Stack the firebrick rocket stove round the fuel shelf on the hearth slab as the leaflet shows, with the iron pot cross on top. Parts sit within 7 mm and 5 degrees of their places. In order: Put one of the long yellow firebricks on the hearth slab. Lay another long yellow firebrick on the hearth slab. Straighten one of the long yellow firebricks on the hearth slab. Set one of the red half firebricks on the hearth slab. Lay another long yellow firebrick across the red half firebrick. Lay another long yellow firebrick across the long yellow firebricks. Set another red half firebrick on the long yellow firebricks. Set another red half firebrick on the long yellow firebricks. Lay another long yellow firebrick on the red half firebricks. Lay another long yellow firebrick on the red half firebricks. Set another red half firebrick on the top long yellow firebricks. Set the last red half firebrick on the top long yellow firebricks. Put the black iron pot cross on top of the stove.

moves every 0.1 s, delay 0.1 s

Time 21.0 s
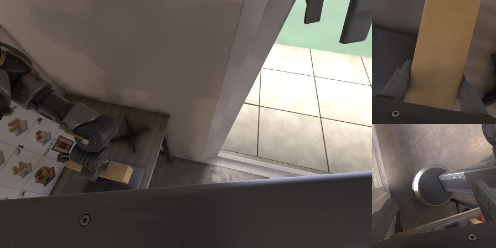C562 R549537306523588459482462409110e568459276 L418668292468595507522500597057e400569318

Le503495502
hold
hold
hold
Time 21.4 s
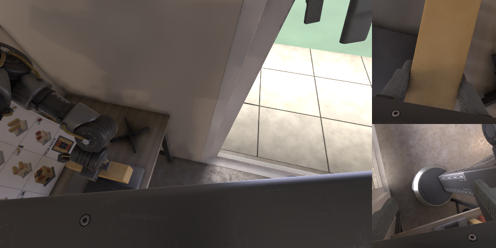C562 R549537306523588459482462409110e568459276 L418668292468595507522500597057e400569318

hold
hold
L503494499
hold
hold
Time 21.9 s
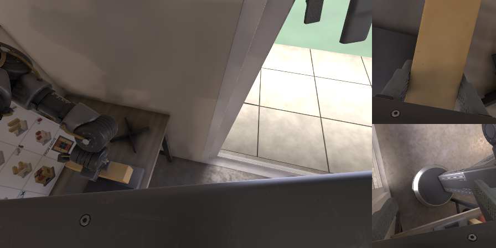C562 R549537306523588459482462409110e568459276 L418668292468595507522500598057e401569318

hold
L501500500e501502499
L501506500e500506498
L501513499e500512496
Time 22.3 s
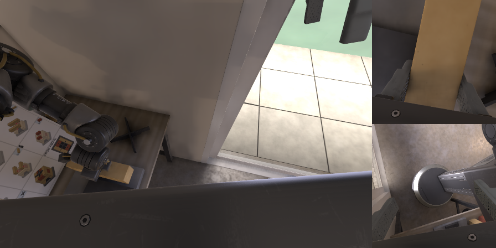C562 R549537306523588459482462409110e568459276 L418670292468595507522500597057e400570318

L501516499e500514495
L501515499e500512496
L501511499e500508497
L501505500e501504498
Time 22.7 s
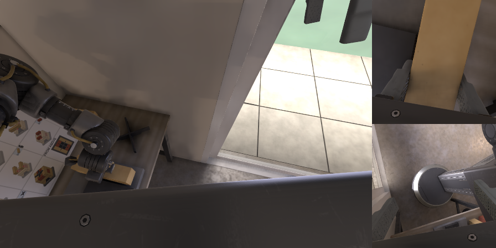C562 R549537306523588459482462409110e568459276 L418677292468595507522500597057e400575316

L501506500501500500517e501503500
hold
L501500499500500500500
hold
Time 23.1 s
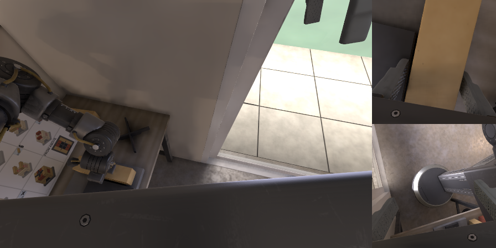C562 R549537306523588459482462409110e567459277 L418679292468595508522499597074e399577316

hold
L500494500
L500485500
L499472502
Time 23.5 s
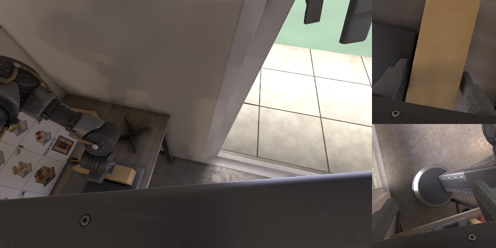C562 R549537306523588459482462409110e568459276 L418677292468595507522500597074e400575316

L495464506500500500509
L487463519500499500500
L479468531
L471477541500498500500e460458485
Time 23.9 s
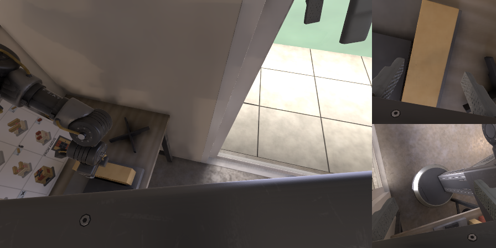C562 R549537306523588459482462409110e567459277 L413663299468595507522500598083e392561316

L468486545500498500500
L466493549500498500500e463483477
L466497549500498500500e467495477
L465499549e476498482
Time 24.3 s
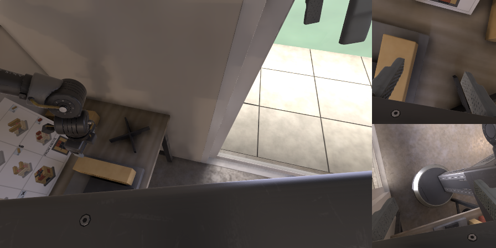C562 R549537306523588459482462409110e568459277 L400660318468595506519500598083e378553308

L466499549500499500500e484504486
L466499550501498500500e489506490
L465500548e497503497
L466500549501498500500
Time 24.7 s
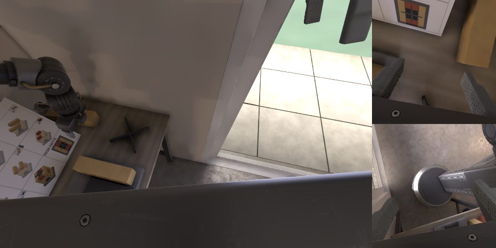C562 R549537306523588459482462409110e568459277 L386659337468595505516500599083e373554304

L467499548
L470499544e510510508
L475500537501499501500e512512509
L482500526e511509508
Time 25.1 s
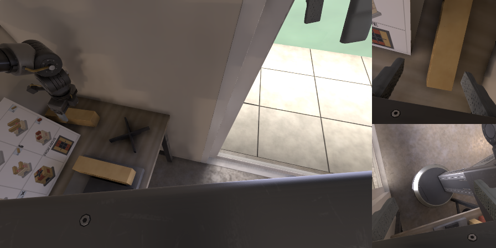C562 R549537306523588459482462409110e567459276 L374659354468595504515500599083e377556307

L489500517e508504505
L495500507e503503502
hold
L501499500500500500500
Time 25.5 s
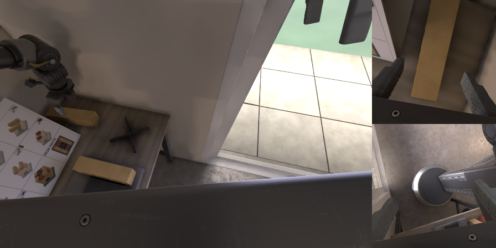C562 R549537306523588459482462409110e567459277 L371659359468595505514500599083e379558308

hold
L500500501
hold
hold
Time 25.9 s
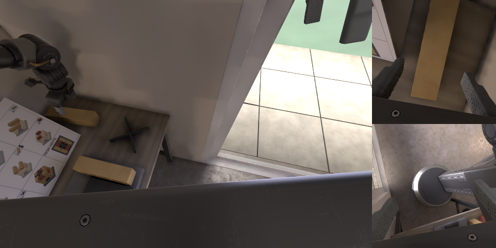C562 R549537306523588459482462409110e568459277 L371659359468595505514500599083e379558309

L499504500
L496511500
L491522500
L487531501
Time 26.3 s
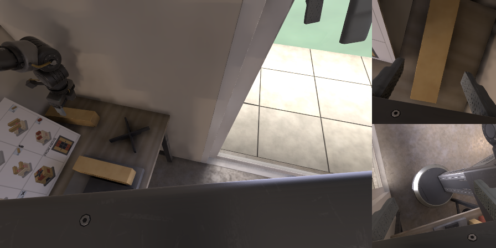C562 R549537306523588459482462409110e567459277 L370662359468595505514500599083e380559309

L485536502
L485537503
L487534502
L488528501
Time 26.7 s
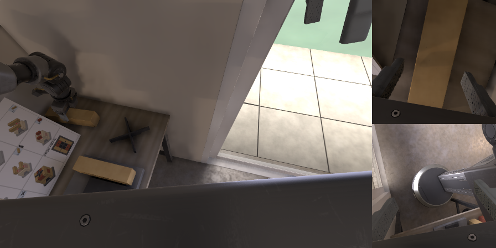C562 R549537306523588459482462409110e568459276 L364676360468595504514501599083e384570309

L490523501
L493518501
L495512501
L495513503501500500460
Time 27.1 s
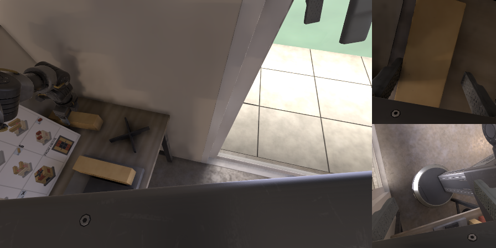C562 R549537306523588459482462409110e567459278 L360683361468595504514501599083e390580311

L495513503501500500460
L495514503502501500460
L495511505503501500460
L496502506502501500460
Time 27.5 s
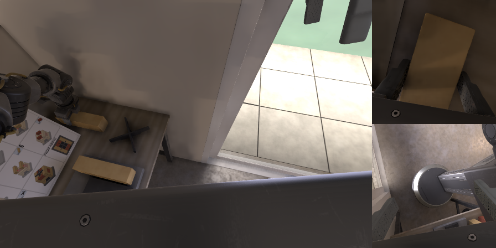C562 R549537306523588459482462409110e567459277 L360687360469595503514501599060e392582310

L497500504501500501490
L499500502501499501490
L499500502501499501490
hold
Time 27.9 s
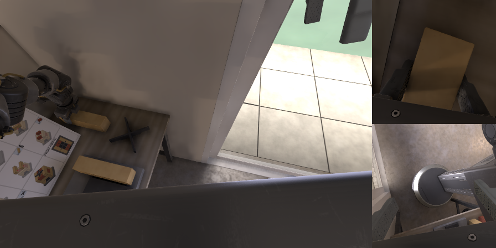C562 R549537306523588459482462409110e567459277 L360687360468595505516500599059e391582310

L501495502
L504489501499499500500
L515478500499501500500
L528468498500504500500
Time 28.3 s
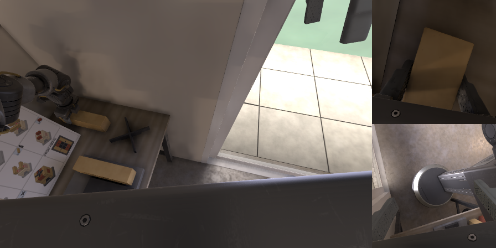C562 R549537306523588459482462409110e568459276 L362685359467594505517501599058e389578308

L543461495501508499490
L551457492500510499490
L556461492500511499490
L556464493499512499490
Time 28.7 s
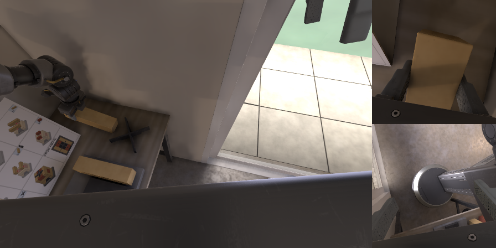C562 R549537306523588459482462409110e568459276 L379672357467594510530500595056e382566309

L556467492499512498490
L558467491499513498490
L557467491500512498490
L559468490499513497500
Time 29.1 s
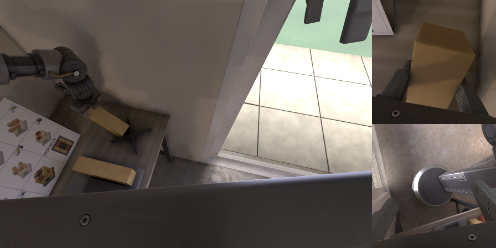C562 R549537306523588459482462409110e568459276 L401661354469594516546500589056e385559311

L558470490498512498500
L560470490498513497500e523479515
L560471490499512497500e528473517
L558471490499512497500e531474516
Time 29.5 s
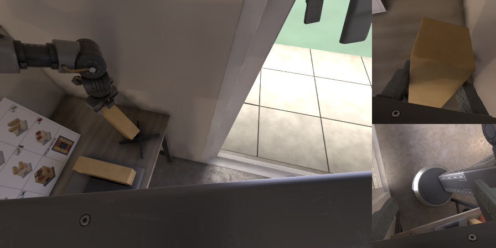C562 R549537306523588459482462409110e568459276 L422651350472594520561501580056e396553318

L551472491499511497500e531472514
L541476492499509498500e529475511
L528482494499506498500e521481507
L517487496500504499500e513491504
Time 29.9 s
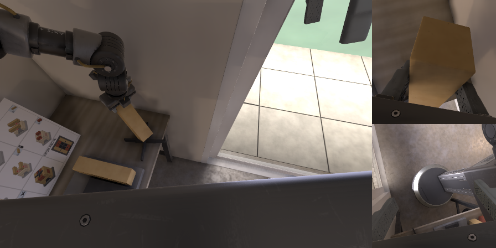C562 R549537306523588459482462409110e567459276 L438644348476594523570500572057e405546322

L508491497e504495501
Le501496500
hold
hold
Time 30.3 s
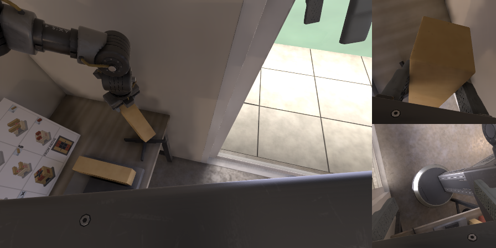C562 R549537306523588459482462409110e568459276 L441643348476594524571500570057e408544323

L502494498498500499500
Le499497500
L502494498499500498500e500498500
Le498497499
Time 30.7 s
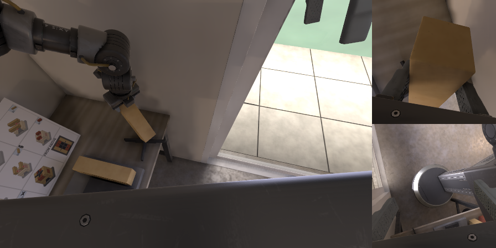C562 R549537306523588459482462409110e568459276 L441643348477594523571500570057e408544323

Re500500500 L501495498
hold
hold
hold
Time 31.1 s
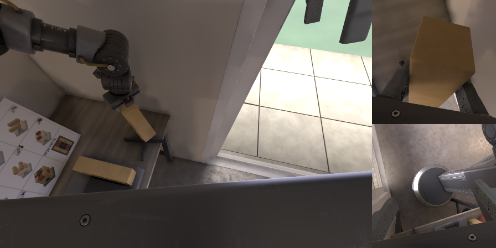C562 R549537306523588459482462409110e568459276 L441643348477595524571500570057e408543323

hold
hold
L502493497
hold
hold
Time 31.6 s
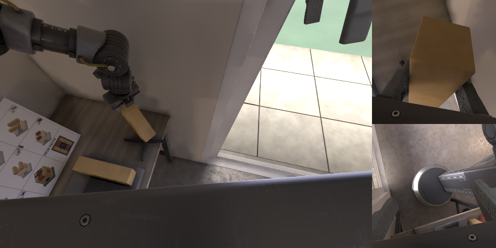C562 R549537306523588459482462409110e568459276 L441643348477595523571500570057e408543323

hold
B500500501
B500500509
B500500526
R499499498 L499495497 B500500544
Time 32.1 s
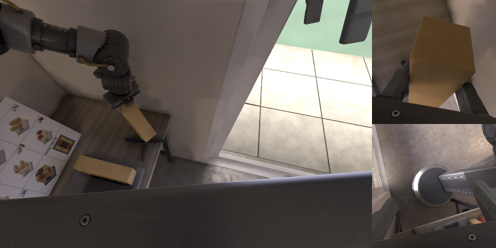C562 R549537306523588459482462409110e567459276 L441643348477595524571500570057e407543323

R497499498 L497495497498500499500 B500500557
B500500564
B500500565
L501494498 B500500559
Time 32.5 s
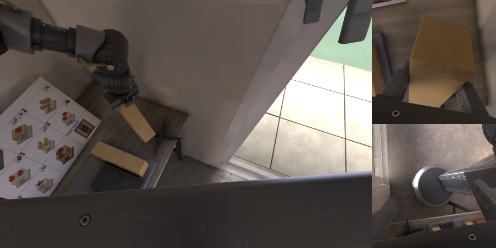C562 R549537306523588459482462409110e569459274 L441643347477595522571500570057e411543325

B500500547
B500500532
L505494498 B499500514
R503500498 L505494499 B492500508
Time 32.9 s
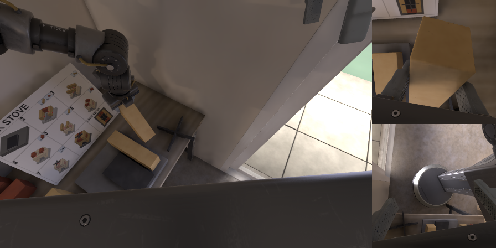C562 R549537306523588459482462409110e568459276 L441643347477595523571500570057e408543323

B480500512
B466499523
B455499532
L496493487 B445498539
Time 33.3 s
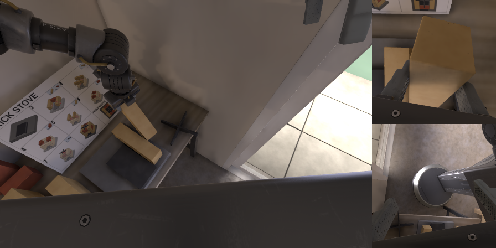C562 R549538305523588458482461410110e567459275 L441643348479594525569496572057e408543324

R498497489 B440498543
L494499480490507506490 B437497545
L489504481487507509490 B440498542
L488510485488506511460 B446498537
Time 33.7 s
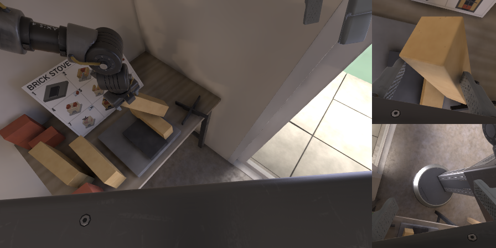C562 R549537306523588459482462409110e567459277 L441641349483594528568491573063e403543322

L500501501500500500460 B502500498
L503500505503498497460
L502504517500499498460
L502515520495500502464
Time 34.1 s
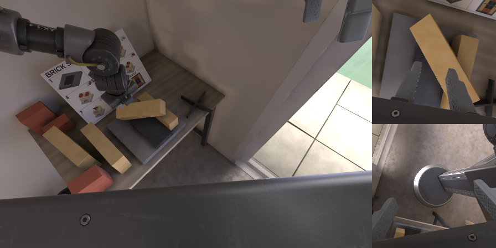C562 R549537306523588459482463409110e568459278 L442641350484594530568489573022e403544323

hold
hold
hold
hold
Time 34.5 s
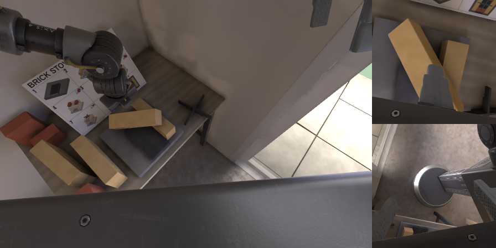C564 R550537298524588458482462409110e577458258 L442643339483595527568491573000e405542308

R502502474 L504494483
R500506488
R499502497500500500500 L500500505500500500500 B500500500
R497502517
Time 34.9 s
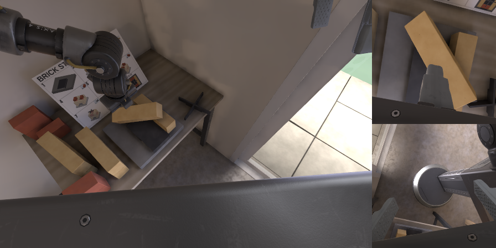C561 R549535303523590462483465408110e571459281 L441638350482593531568489572000e402543328

R498505526
R500503516 L499507509
R503497495
R503495485 L502493489501500500540
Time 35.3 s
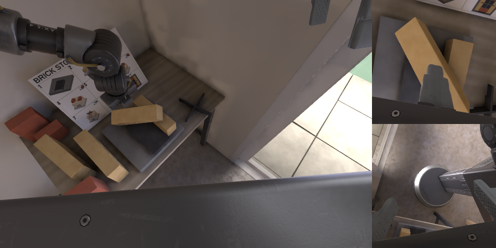C563 R550536302524588460483463409110e571458270 L441642347483594528568490573000e403543318

L501496490501499499540
R499499498501500500500 L500500497501497498540
L499508502500494495540
L500510502500490492540
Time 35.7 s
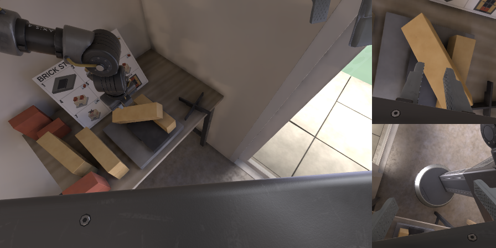C562 R550536304524589461483465408110e570458275 L441641348485594529565487575043e401544322

L501508496501487490540
L502506491502486488536
L501507491502485488500
L501510495502484488500
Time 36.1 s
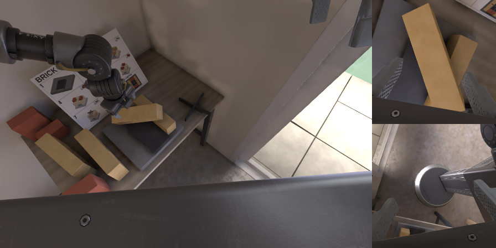C562 R550536303523589461483465408110e570458275 L441644346493596529547477586094e393548319

L502512498502484488500
L502513500502485488500
L502512500502485487500
L503510500502484487500
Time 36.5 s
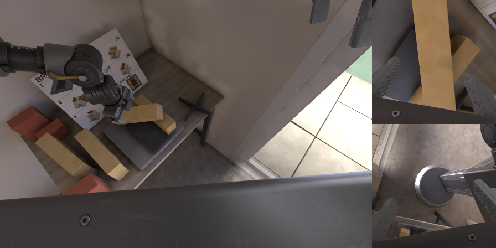C562 R550536303523589461483464408110e570458273 L442649345502595531526470592094e388553314

L502509500502485488500
L503510501502486489500
L502510504502488491500
L503511505501492493500e494510494
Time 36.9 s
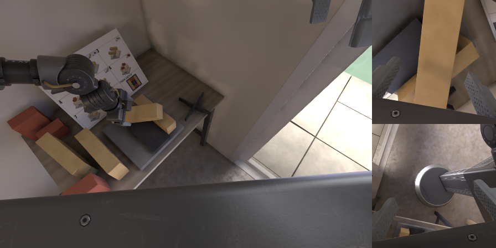C562 R550536303524589461483465408110e571458274 L443653346511593535499465594094e381561310

L503516507500496496500e500511498
L504523509e506516501
L504526509e508518502
L504523508e508515502
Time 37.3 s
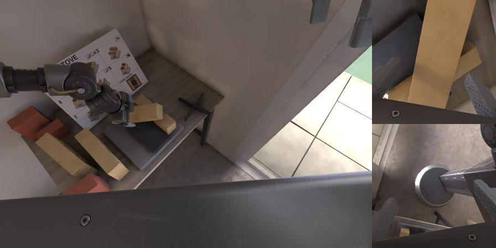C562 R550536303523589461483464408110e570458274 L444661349513593535494465594094e383567310

L503516506
L502510504
L501505502
hold
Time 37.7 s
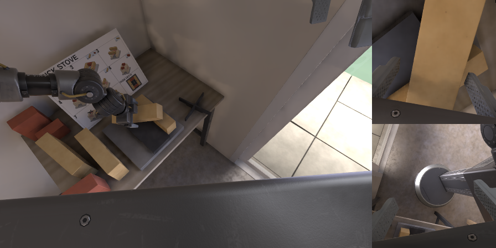C562 R550536303524589461483464408110e570458274 L445667351513593535494465594094e385570310

hold
L500500500501500500460
L500500500500500500460
L500500499500500500460
L500499500500500500460
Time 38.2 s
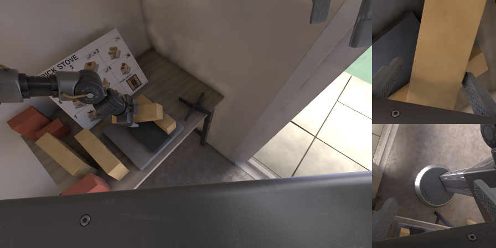C562 R550536303524589461483464408110e570458274 L445667351513593535494465594073e385570310

L500500498500500500460
L500501497500500500490
L500501497500500500490
L500501498499500500490
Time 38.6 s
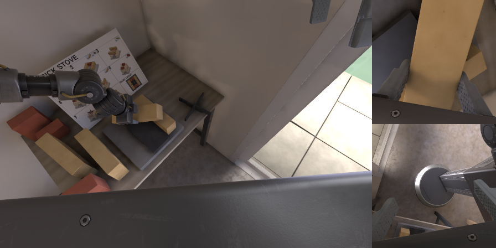C562 R550536303524589461483464408110e570458274 L445666351513592536494464593063e384570309

hold
hold
hold
hold
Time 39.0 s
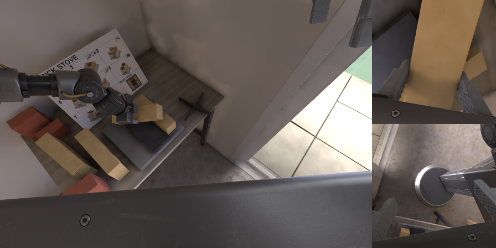C562 R550536303524589461483464408110e570458274 L445666351513593536495465593063e385570310

L500498497
L500495497
L500490497500500499500
L501484498501501499500
L502479499505502499500
